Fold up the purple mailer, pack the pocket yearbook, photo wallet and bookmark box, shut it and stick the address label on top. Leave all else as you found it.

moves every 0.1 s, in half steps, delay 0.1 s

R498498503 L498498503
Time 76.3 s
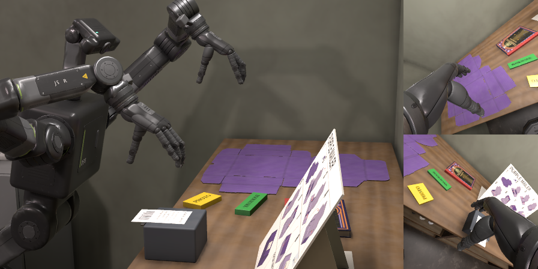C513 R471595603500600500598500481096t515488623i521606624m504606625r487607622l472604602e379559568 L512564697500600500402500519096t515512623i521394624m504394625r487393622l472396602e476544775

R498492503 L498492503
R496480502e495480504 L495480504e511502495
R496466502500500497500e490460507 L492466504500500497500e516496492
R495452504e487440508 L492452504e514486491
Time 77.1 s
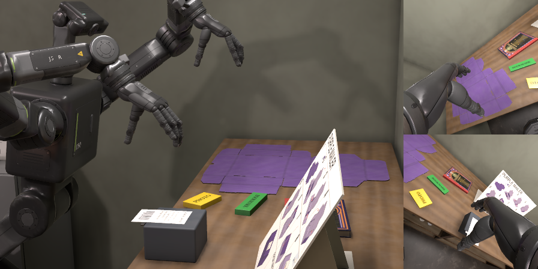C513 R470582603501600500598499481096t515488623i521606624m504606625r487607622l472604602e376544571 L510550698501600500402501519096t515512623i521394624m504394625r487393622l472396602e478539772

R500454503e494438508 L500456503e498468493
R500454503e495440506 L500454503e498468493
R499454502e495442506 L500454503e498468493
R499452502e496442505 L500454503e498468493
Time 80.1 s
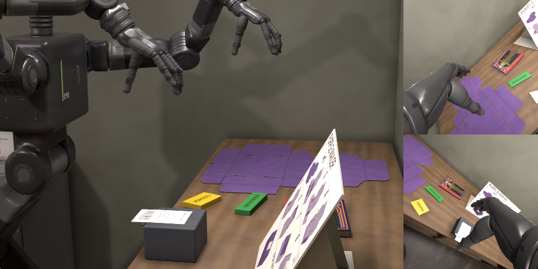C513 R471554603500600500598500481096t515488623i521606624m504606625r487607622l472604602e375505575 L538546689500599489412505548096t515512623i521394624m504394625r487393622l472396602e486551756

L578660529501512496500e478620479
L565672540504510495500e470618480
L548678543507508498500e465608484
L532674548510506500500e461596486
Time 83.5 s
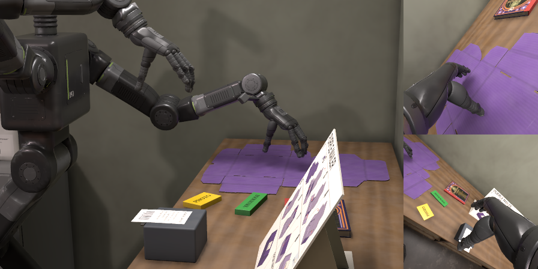C513 R478554612500600500599500486096t515488623i521606624m504606625r487607622l472604602e382505579 L559622720500600500417500556096t515512623i521394624m504394625r487393622l472396602e470597757

B501509512
B502509513
B502510514
B502510514
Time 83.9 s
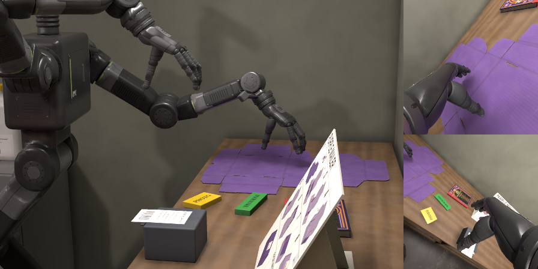C513 R482554619500600500599500490096t515488623i521606624m504606625r487607622l472604602e387505582 L559622730500600500415500553096t515512623i521394624m504394625r487393622l472396602e469597764

B501511514
B502511515
B502511515
B502511515
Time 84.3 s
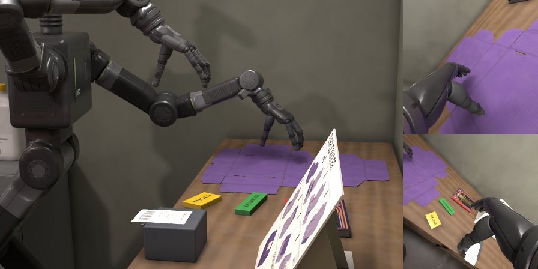C513 R487554627500600500600500494096t515488623i521606624m504606625r487607622l472604602e394505586 L559622741500600500413500549096t515512623i521394624m504394625r487393622l472396602e468597771

B501511515
B502511515
B502511515
B502511515
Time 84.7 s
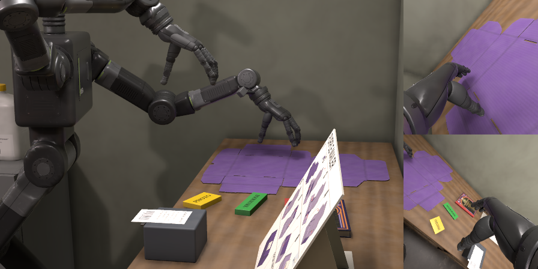C513 R491554635500600500600500498096t515488623i521606624m504606625r487607622l472604602e400505591 L559622753500600500411500546096t515512623i521394624m504394625r487393622l472396602e466597779

B501511514
B501510513
B501509512
B502508512
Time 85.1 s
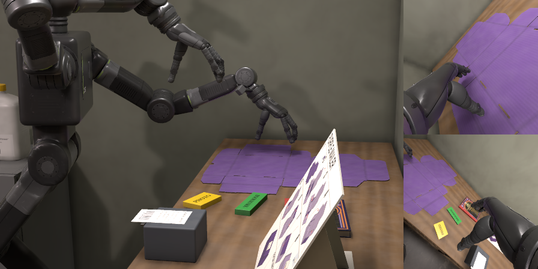C513 R495554644500600500600500502096t515488623i521606624m504606625r487607622l472604602e406505596 L558622764500600500409500542096t515512623i521394624m504394625r487393622l472396602e464597786

B502508511
B501508510
B501507509
B501506508
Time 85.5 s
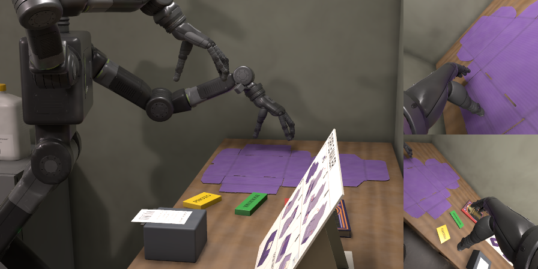C513 R498554650500600500600500505096t515488623i521606624m504606625r487607622l472604602e411505600 L557622772500600500408500539096t515512623i521394624m504394625r487393622l472396602e463597792

B501505507
B501504506
B501503504
B500502503
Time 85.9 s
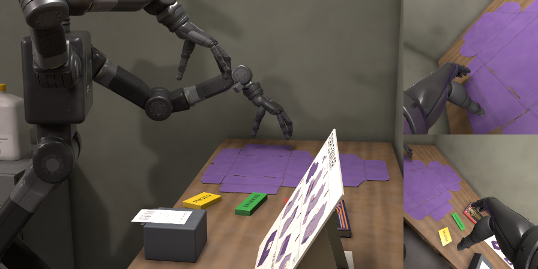C513 R500554654500600500600500507096t515488623i521606624m504606625r487607622l472604602e413505602 L556622777500600500407500537096t515512623i521394624m504394625r487393622l472396602e462597795

hold
hold
hold
hold
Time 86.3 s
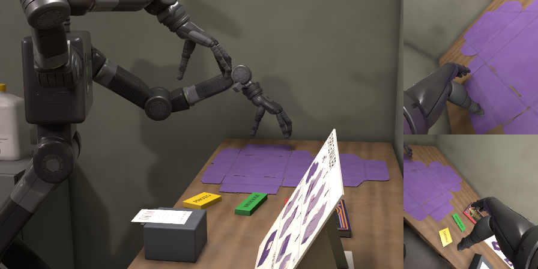C513 R500554655500600500600500508096t515488623i521606624m504606625r487607622l472604602e414505603 L556622778500600500407500537096t515512623i521394624m504394625r487393622l472396602e461597796

hold
hold
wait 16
L496498512
L493498540500496500500
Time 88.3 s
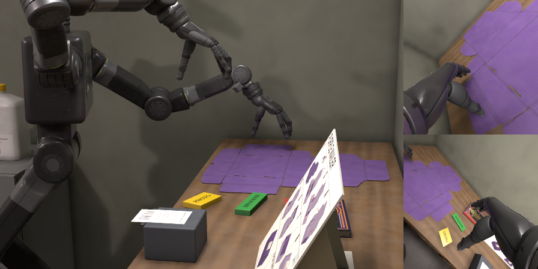C513 R500554655500600500600500508096t515488623i521606624m504606625r487607622l472604602e414505603 L556622778500600500407500537096t515512623i521394624m504394625r487393622l472396602e461597796

L491498567500494500500
L490498565500494500500
L494498535
L497498510
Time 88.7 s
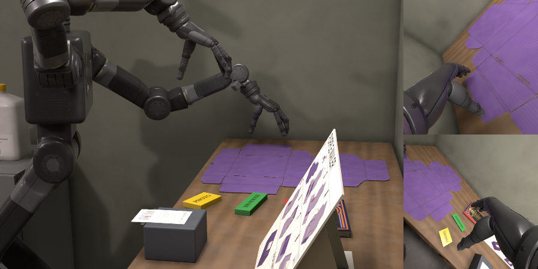C513 R500554655500600500600500508096t515488623i521606624m504606625r487607622l472604602e414505603 L555622789500600500406500534096t515512623i521394624m504394625r487393622l472396602e460598801

hold
hold
hold
R497498500
R500498497
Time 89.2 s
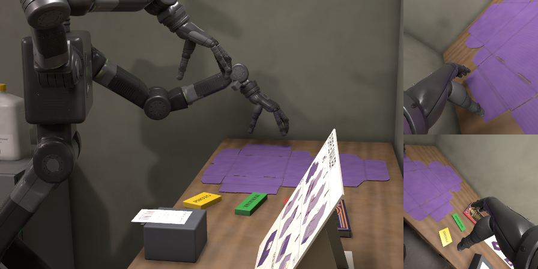C513 R500554655500600500600500508096t515488623i521606624m504606625r487607622l472604602e414505603 L555622789500600500406500534096t515512623i521394624m504394625r487393622l472396602e459598801

R502500487500502497500
R505504476e497526483
R506508468501504496500e498540476
R509512460501504496500e500550473
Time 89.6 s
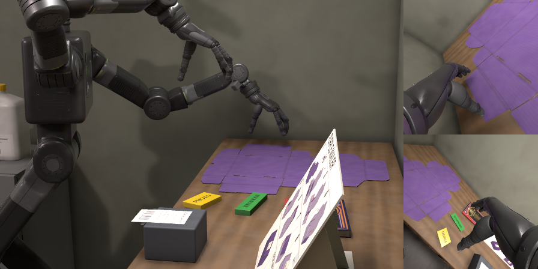C513 R501555652501600500600499507096t515488623i521606624m504606625r487607622l472604602e414507601 L555622789500600500406500534096t515512623i521394624m504394625r487393622l472396602e459598801

R511518454499506494500e498554472
R513524448499506494500e498564472
R514532443499508494500e500576470
R515540442499508494500e501588471
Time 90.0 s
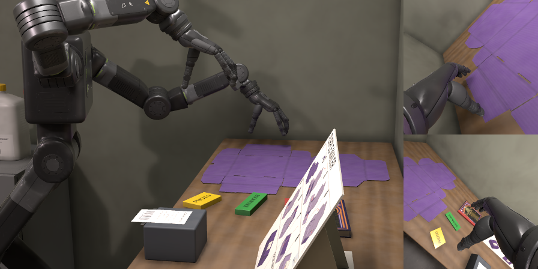C513 R503558643504600500600496503096t515488623i521606624m504606625r487607622l472604602e413518595 L555622789500600500406500534096t515512623i521394624m504394625r487393622l472396602e459597801

R518548441498510496500e504596474
R518558444500510497500e505602479
R518568449498510499500
R516576457498510499500
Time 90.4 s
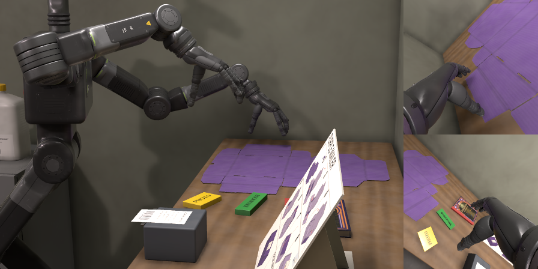C513 R507568631507600500600493497096t515488623i521606624m504606625r487607622l472604602e414537590 L555622789500600500406500534096t515512623i521394624m504394625r487393622l472396602e459598801

R519584467497508500500e516628502
R520590480499508502500e521630513
R520590493499508502500e522622524
R522592506500508503500e528626536
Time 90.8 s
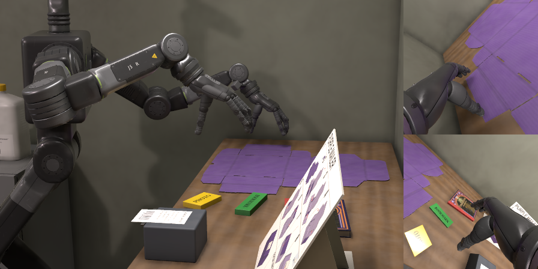C513 R511585624507600499599493491096t515488623i521606624m504606625r487607622l472604602e417561590 L555622789500600500406500534096t515512623i521394624m504394625r487393622l472396602e459597802

R526586522e535622548
R528578536500504503500e539612555
R527572547e541606567
R528566557500502503500e542600575
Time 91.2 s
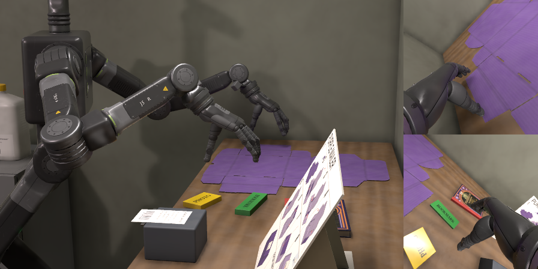C513 R516602626505600500599495487096t515488623i521606624m504606625r487607622l472604602e423585599 L555622789500600500406500534096t515512623i521394624m504394625r487393622l472396602e459598801

R525560568e541590579
R525552575500500503500e542578582
R523544581e539568585
R520534581500500503500e536556586
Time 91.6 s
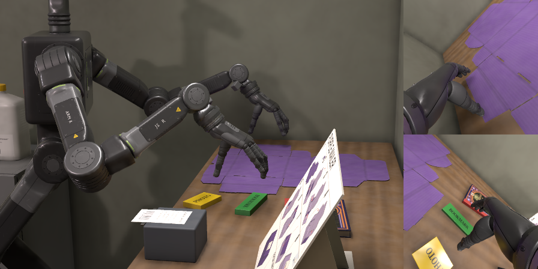C513 R522615639503600500599497486096t515488623i521606624m504606625r487607622l472604602e432603614 L555622789500600500406500534096t515512623i521394624m504394625r487393622l472396602e459598802

R517526582499498502500e533548584
R514518579499498502500e531538580
R512512575499496502500e529532576
R508506567e523522566
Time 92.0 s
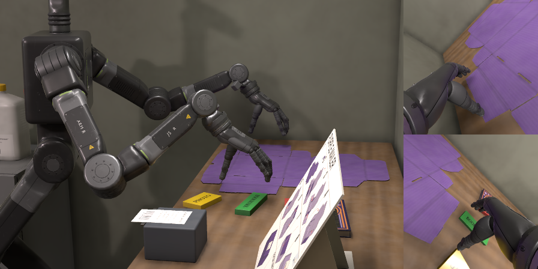C513 R526621655501600501599499487096t515488623i521606624m504606625r487607622l472604602e439613631 L555622789500600500406500534096t515512623i521394624m504394625r487393622l472396602e459598801

R506502559e520516557
R505500551500498500500e516512549
R502500541e513510539
R500498530500498500500e510506527
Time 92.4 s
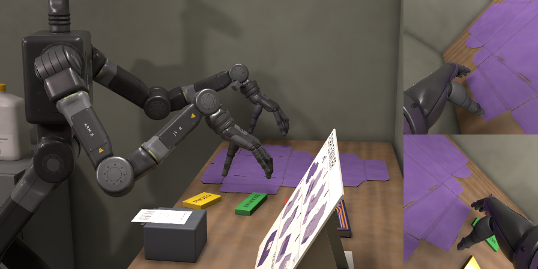C513 R528623667500600500599500489096t515488623i521606624m504606625r487607622l472604602e443617642 L555622789500600500406500534096t515512623i521394624m504394625r487393622l472396602e459598801

R498498516e505502516
hold
hold
hold
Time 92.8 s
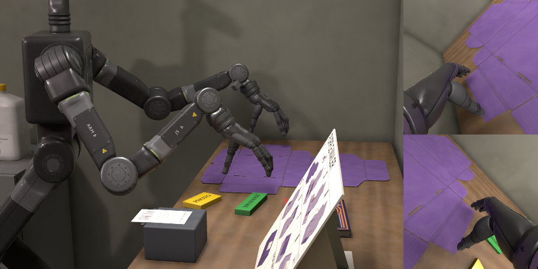C513 R528623671500600500599500490096t515488623i521606624m504606625r487607622l472604602e444617646 L555622789500600500406500534096t515512623i521394624m504394625r487393622l472396602e459598801

R499498502
hold
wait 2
R496496499
hold
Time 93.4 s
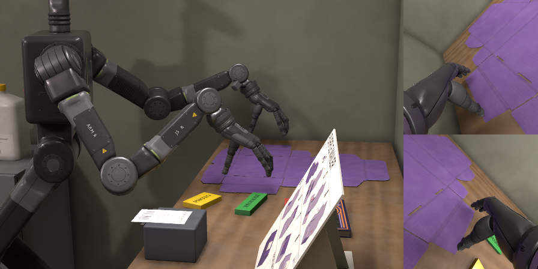C513 R528623671500600500599500490096t515488623i521606624m504606625r487607622l472604602e444617646 L555622789500600500406500534096t515512623i521394624m504394625r487393622l472396602e459598801

R497496500
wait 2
Lt505497501i500497499m500499500
Lt534476501i501487494m500492499r500497499
Lt557446489i503478488m500478495r499488496l498496497
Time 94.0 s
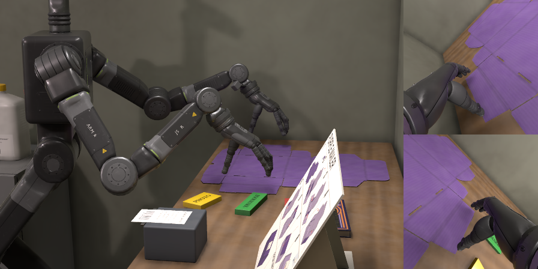C513 R528622671500600500599500490096t515488623i521606624m504606625r487607622l472604602e444617646 L555622789500600500406500534096t516512623i521394624m504394625r487393622l472396602e459598801

Lt554419469i505468477m500465486r497475488l494493495
Lt517410453i505474479m500468483r496472484l491487489
Lt486432460m500479486r496480486l490484486
Li501494493m501489491r498489491l493488489
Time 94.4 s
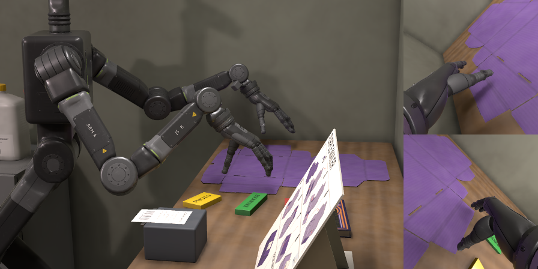C513 R528622671500600500599500490096t515488623i521606624m504606625r487607622l472604602e444617646 L555622789500600500406500534057t580435597i525364606m504360614r485370611l467391599e459598801

Lt489488492i500497496m501494495r499493493
Lt494495498i500497496m500495495r499494493l499497497
Rt505503501i500503499 Lt496497499l500500499
Rt534524502i501513494m500508499r500503499 Lt496498500
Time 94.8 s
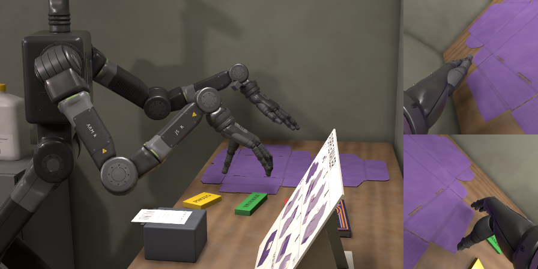C513 R528622671500600500599500490096t515488623i521606624m504606625r487607622l472604602e444617646 L555622789500600500406500534029t560398575i526361602m505349604r483357600l461379588e459598801

Rt557554489i503522488m500522495r499512496l498504497 Lt498499500m500499499r500499499
Rt554581469i505532477m500536486r497525488l494507495 Lt498499500l499496495
Rt517590453i505526479m500532483r496528483l491513489
Rt486568460i503515486m501521486l490516486
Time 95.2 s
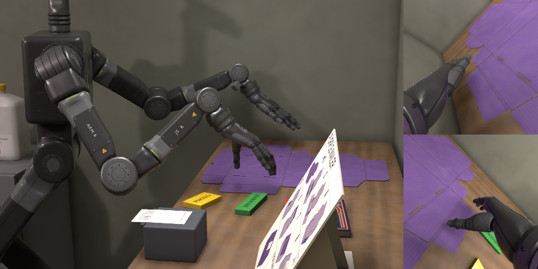C513 R528622671500600500599500490077t571534615i524626614m504628621r486619618l470606601e444617646 L555622789500600500406500534028t556396575i526360601m504346602r482355597l461382591e459598801

Ri501506493m501510491r498510492l493512489
Rt489512492i500504496m500506494r499508492
Rt494505498m500505495r499507493l499503497 Lt501500500
R496514502499500502500t496503499l500500499 L496514502e499500509
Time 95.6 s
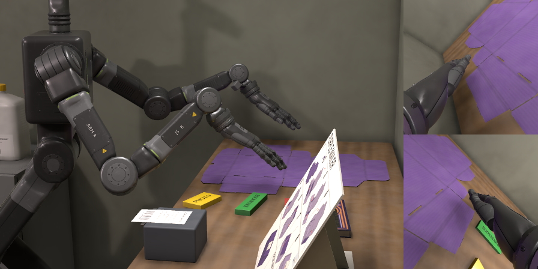C513 R528622671500600500599500490028t559601576i526639602m505650605r483640603l461620589e444617646 L555622789500600500406500534027t555396574i526360601m504346602r482355597l461380588e459598801

R496544505499500504500t496502500i501503496 L495544506500500503500e493504517
R496566509500498507500t500500501i501503496 L493566510501500506500e489508515
R497566510501498506500t501500500i501504495l499504495 L494566508501498506500
R495554506i500504496 L492554504
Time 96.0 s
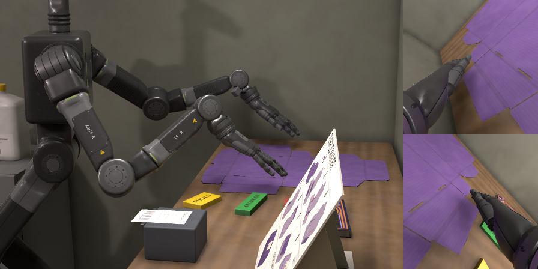C513 R528630672497600500599503490029t556603575i527642599m504653602r483645597l461618591e442619647 L554630790498600501406498534028t556396574i526360601m504346602r482355597l461380588e458598804

R493546502t499501499 L492546501
R487532501t500500499i500501498 L486532502
R479514505t498501500i500499501 L480514503
R464504509t499500500 L464506509i501498497
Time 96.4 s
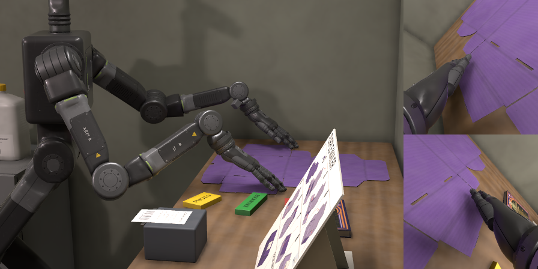C513 R527639673496600500599504490031t556604574i527645595m504654601r482645597l461620588e437621647 L553639791497600501406497533029t556396574i526359600m504346601r482355597l461380588e456601803

R449500515 L449504515i501498497
R436500520m500497504 L437502521500502503500m500502502
R430500521500502503500i500499501r500499501 L435502522t501500500i501498497
R432500522m500496505 L435502522500502503500t499500500i501498497
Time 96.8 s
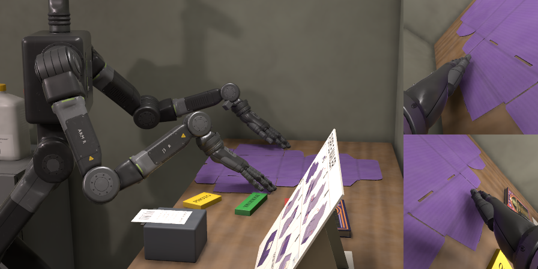C513 R518640675497600500599503490031t555604574i527644596m504655599r482646596l461621588e430624647 L545640793498600501406498534030t556396574i526357598m504345600r482355597l461379588e448607807

R432500522 L435502522t499500500i501498496
R432500522 L435502522t498499500i501498496m500502503
R430500521 L435500522t501500500i501498496
R432502522 L436500520500502503500t499500500i500498495m501503504
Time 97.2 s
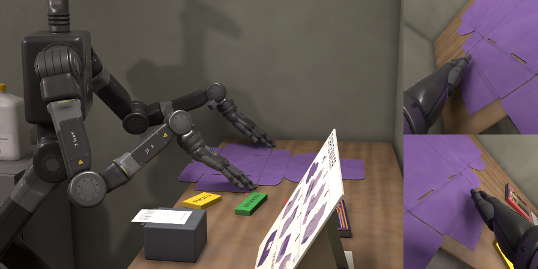C513 R505640679497600500599503489031t555604574i527643597m504655600r482645597l461621588e421627647 L533640797498600501406498534030t556396574i527357598m504345600r482355597l461379588e438613813

R432502522500502503500m501496505 L436500520t501500500i500497494m501503503
R445502517 L448502517i500497496m501502502
R469500509 L471500509t501500500i500501502m500503503
Rm501497503 L490500503t499500500m500504504
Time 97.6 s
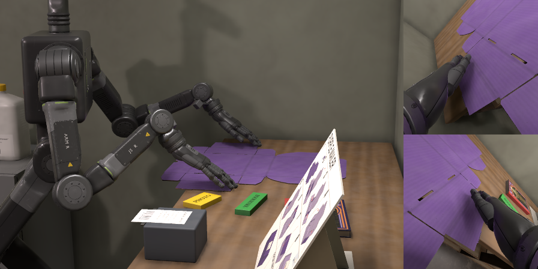C513 R493640683498600500599502488031t555604574i527643597m504655601r482645597l461621588e412628648 L521640801499600501406498535031t556396574i527354592m505346601r482355597l461379588e428616818

Lt499500500
hold
R501496498500498503500m500495505 L500496500m500504505
R505472486500490497500 L505466496500504500500m500504505
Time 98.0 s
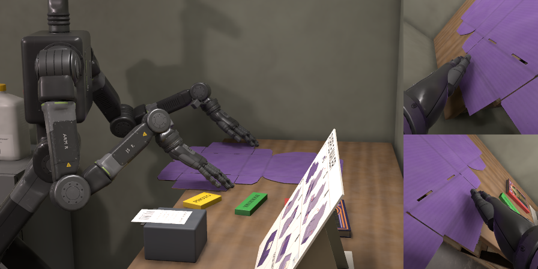C513 R492640684497600500599503488030t555604574i527643597m505654601r482645597l461621588e411629648 L520640801498600501406498535030t555396574i527356596m505346601r482355597l461379588e427616818

R513450472500482493500 L507438488498510496500
R526462464501474488500m500500501 L476442465496516492500m500501501
R535492462505468486500m500503497l500499501 L437470444496518492500m500498497
R540516462506466485500l499502497 L409490431496520492500m500497497
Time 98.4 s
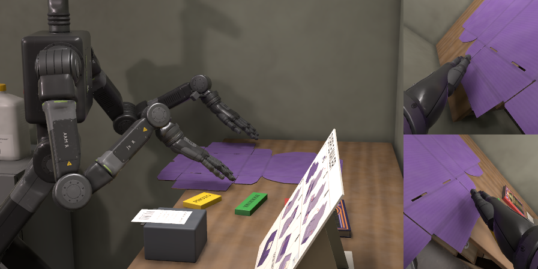C513 R494633680502600500600498499028t555604574i527643597m504650605r482645597l461621588e414626642 L520631799501600499409501540028t555396574i527356596m505350606r482355597l461379588e429615820

R541518463506466482500 L406492432496522492500m500497497l500501501e430530494
R540520465506468482500l499503496 L413496436495524494500
R543522465506466482500m500501499 L421502442494526495500l499498497
R543522465507466483500 L437508457492530494500l499496495
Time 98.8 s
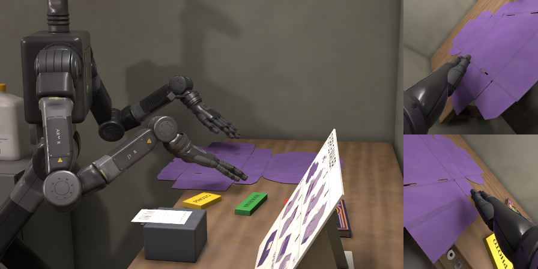C513 R503637673512599505597488522029t555604574i527643597m504653603r482645597l460620588e410622631 L502630785506600496416507553030t555396574i527356596m505347602r482355597l461381590e415620819

R544520463509466481500 L450514471491534496500
R543522465509468481500 L458518479492538497500
R544522463506468482500 L461520482492540497500
R546522464506468482500 L463520480492540497500
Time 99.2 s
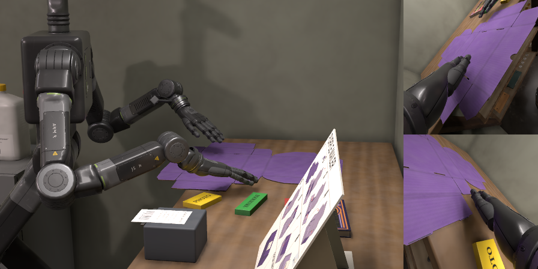C513 R511641666521597514587475543030t555604574i527643597m504654602r482645597l460620589e410615620 L491632778508599490430513570030t555396574i527356596m505347602r482355597l460379588e406621821

R543520465506470482500 L461520479492538497500
R528512478504480488500 L461518479492538497500l500501500
R511504491 L461520479492538497500
L460520481492538497500l500498497e489500502
